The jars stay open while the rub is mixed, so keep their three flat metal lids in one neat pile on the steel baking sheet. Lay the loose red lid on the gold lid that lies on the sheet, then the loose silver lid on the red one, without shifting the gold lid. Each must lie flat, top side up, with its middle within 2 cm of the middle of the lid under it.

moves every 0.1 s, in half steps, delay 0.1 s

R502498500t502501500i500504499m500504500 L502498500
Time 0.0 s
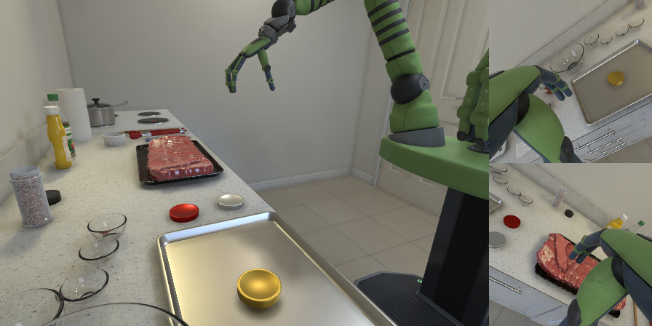C519 R512516482500600500407500462118t515472641i523610644m506610644e616429532 L576514328500600500593500538118t515527641i523390644m506390644e687428362

Rt499507502i501520493m499516497
Rt495505501i501520493m499518496
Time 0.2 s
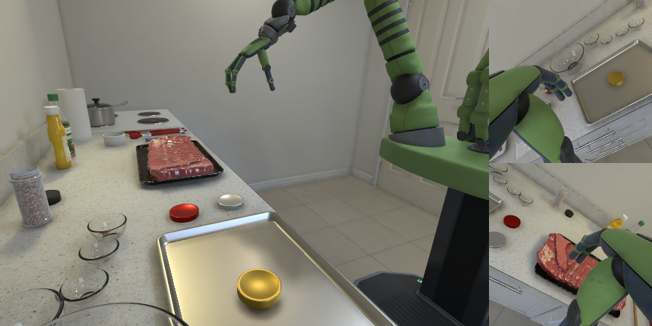C519 R512516482500600500407500462118t516475642i523617642m506616643e616429532 L576514328500600500593500538118t515527641i523390644m506390644e687428362

Rt492505501i501519492m499515497
Rt494505501i501515491m500510498
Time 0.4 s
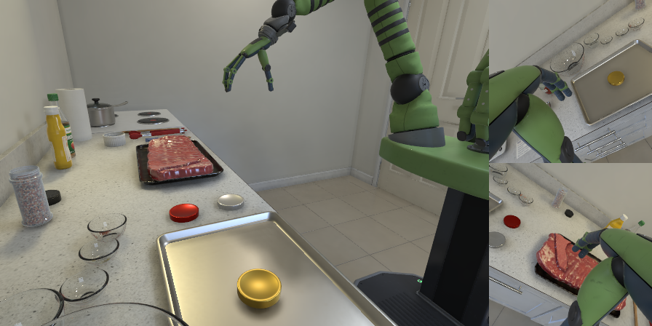C519 R512516482500600500407500462118t511478642i524631637m505629640e616429532 L576514328500600500593500538118t515527641i523390644m506390644e687428362

Rm500508499
Rt499504501i501506496m500507499
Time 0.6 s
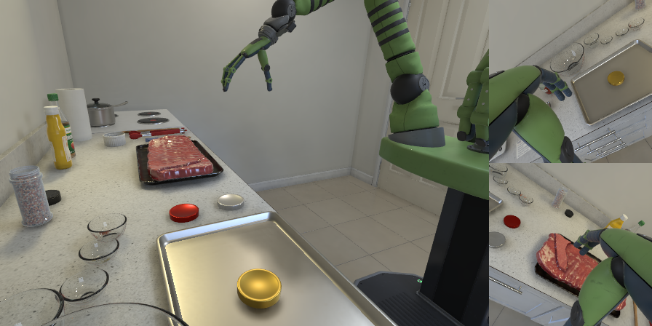C519 R512516482500600500407500462118t508481643i525640631m505634640e616429532 L576514328500600500593500538118t515527641i523390644m506390644e687428362

Rt500507502m500506499
Rt501511503m500506499
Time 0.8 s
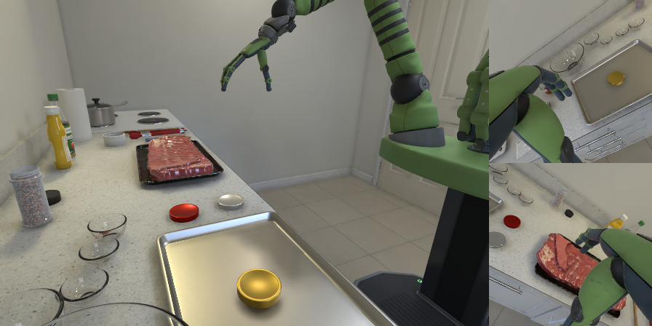C519 R512516482500600500407500462118t508484644i525642630m505638639e616429532 L576514328500600500593500538118t515527641i523390644m506390644e687428362

Rt502513503m500506499
Rt502513503m500506499
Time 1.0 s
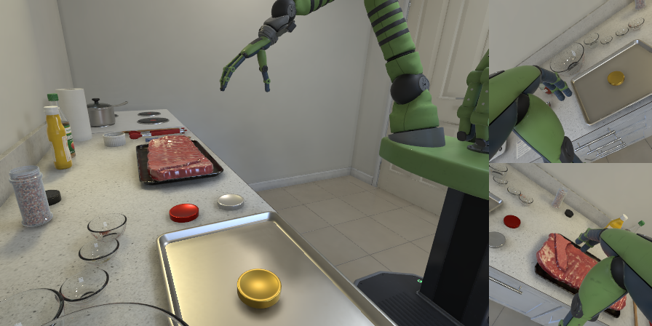C519 R512516482500600500407500462118t509492646i525642630m505643638e616429532 L576514328500600500593500538118t515527641i523390644m506390644e687428362

Rt502513503m500506499
Rt502511502m500504499
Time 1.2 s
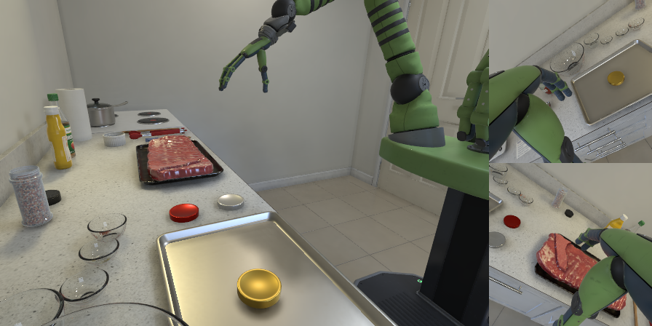C519 R512516482500600500407500462118t510500648i525642630m505647638e616429532 L576514328500600500593500538118t515527641i523390644m506390644e687428362

Rt501510501
Rt501510501
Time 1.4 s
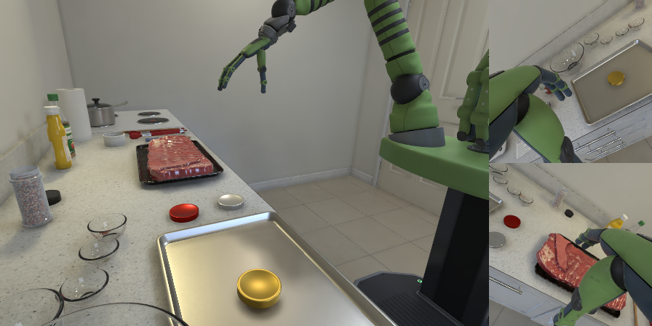C519 R512516482500600500407500462118t511507649i525642630m505648637e616429532 L576514328500600500593500538118t515527641i523390644m506390644e687428362

Rt502511501
R504498502t502511501
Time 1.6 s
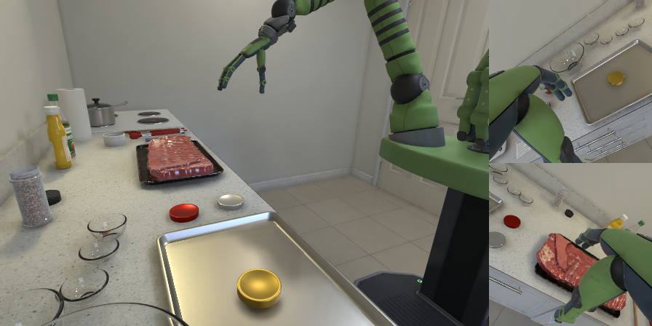C519 R512516482500600500407500462117t512513649i525642630m505648637e616429532 L576514328500600500593500538118t515527641i523390644m506390644e687428362

R504496502t502510500
Rt501510500
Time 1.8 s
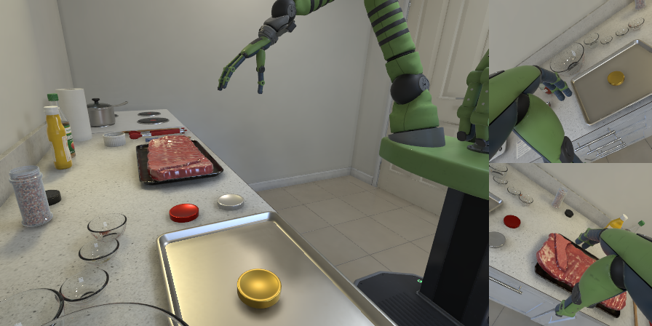C519 R512516482500600500407500462111t513519650i525642630m505648637e616429532 L576514328500600500593500538118t515527641i523390644m506390644e687428362

Rt501510500
Rt501510500
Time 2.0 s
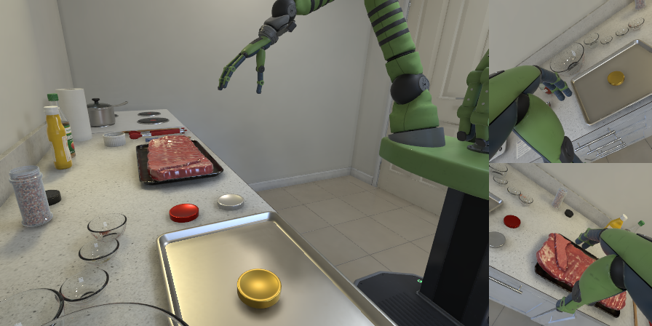C519 R512516482500600500407500462105t514525650i525642630m505648637e616429532 L576514328500600500593500538118t515527641i523390644m506390644e687428362

Rt501509499
Rt501508499
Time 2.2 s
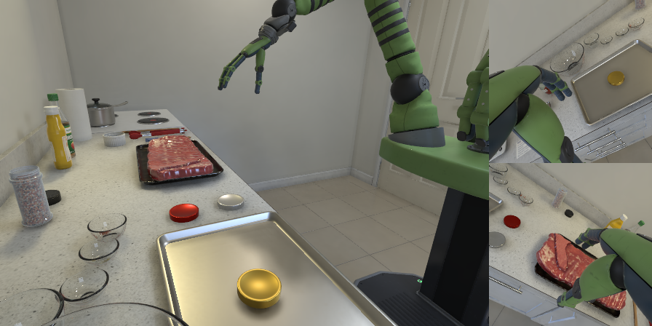C519 R512516482500600500407500462099t514531650i525642630m505648637e616429532 L576514328500600500593500538118t515527641i523390644m506390644e687428362

R500502496t502507499
R492512478498500500500t502507499
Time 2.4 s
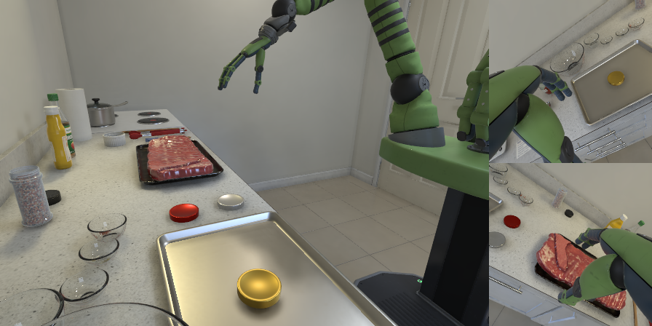C519 R512516482500600500407500462094t515536649i525642630m505648637e616429532 L576514328500600500593500538118t515527641i523390644m506390644e687428362

R481524456496502500500t501506499
R467536431492502498500
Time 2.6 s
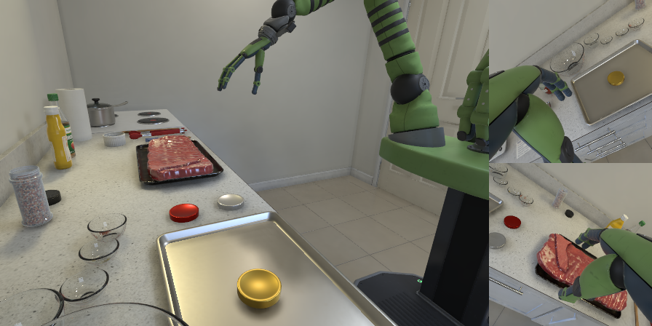C519 R510517479500600499407500462090t516540648i525642630m505648637e614429531 L576514328500600500593500538118t515527641i523390644m506390644e687428362

R459546415490504498500t500504500
R455552407486504496500t501504500
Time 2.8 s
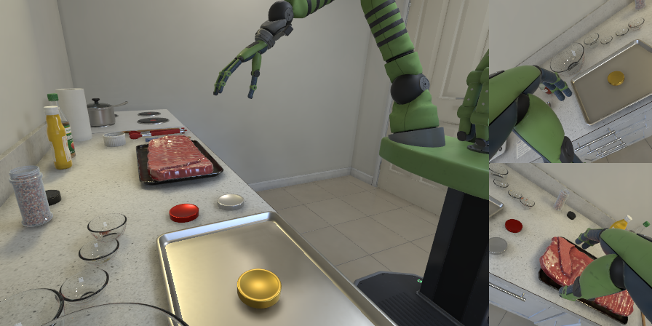C519 R507521472501600496407500463088t516542648i525642630m505648637e608431527 L576514328500600500593500538118t515527641i523390644m506390644e687428362

R455556407486504498500t501504499
R455556407484504498500t500498499 L504498502
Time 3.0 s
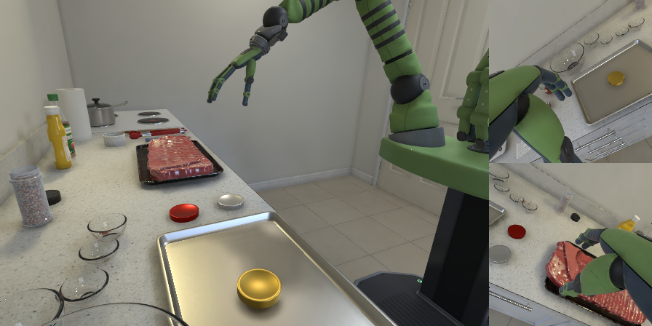C519 R503526463503600492407500465085t517545648i525642630m505648637e602434522 L576514328500600500593500538118t515527641i523390644m506390644e687428362

R457556407484504498500t500497500
R457558409484506496500t501504499
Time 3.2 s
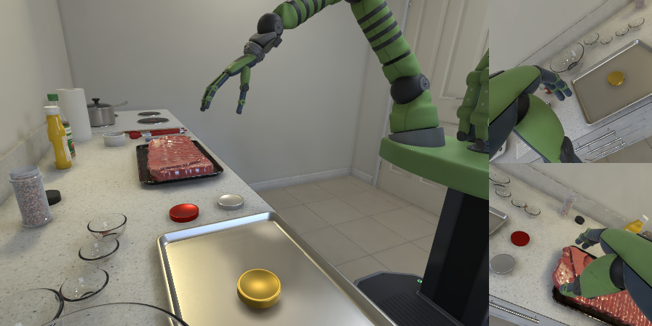C519 R499531455504599488406499466087t517543647i525642630m505648637e596438517 L576514328500600500593500538118t515527641i523390644m506390644e687428362

R457560409484506496500t501505500
R457562411482506498500
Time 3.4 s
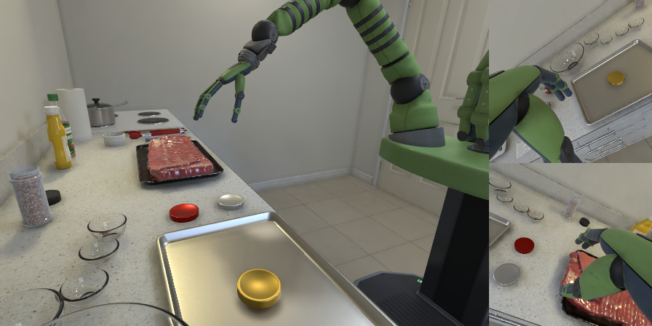C519 R494538445505598482405499468083t518547647i525642630m505648637e590442513 L576514328500600500593500538118t515527641i523390644m506390644e687428362

R457564411482504498500t500503499
R457566413484504498500t499495500
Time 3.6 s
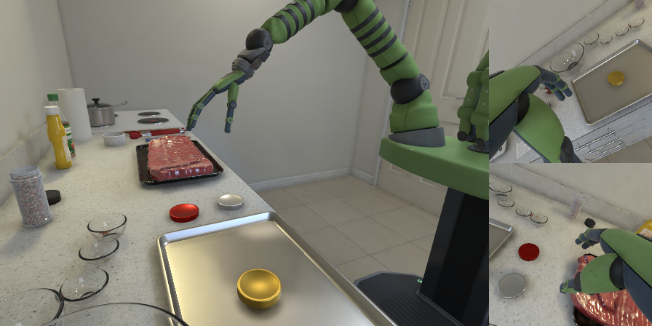C519 R492542439506597478405498469082t518549647i525642630m505649637e585447508 L576514328500600500593500538118t515527641i523390644m506390644e687428362

R457568415484504498500t499495500
R459570415486504498500t500502500
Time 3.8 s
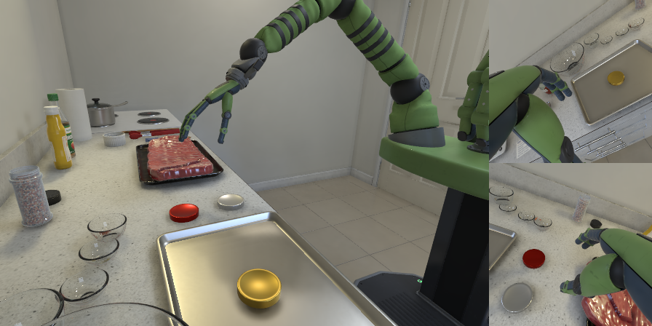C519 R487549429507596473405498470086t517544647i526642630m505649637e579453504 L576514328500600500593500538118t515527641i523390644m506390644e687428362

R461570419486504498500t501504500
R467566429490504498500
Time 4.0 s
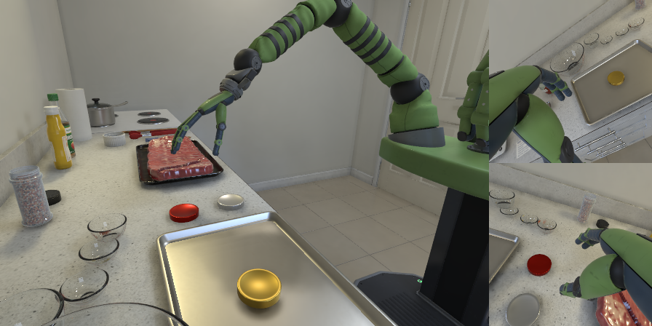C519 R484554424508595470404498471082t517548647i526642630m505649637e575460499 L576514328500600500593500538118t515527641i523390644m506390644e687428362

R473554444492504500500t500497500
R485532464494502500500t499494500
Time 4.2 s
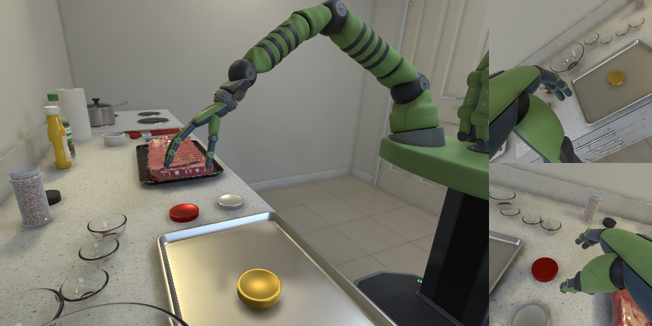C519 R481560417508594468404498472083t518547647i526642630m505649637e571466495 L576514328500600500593500538118t515527641i523390644m506390644e687428362

Rt499496500
Rt500504499
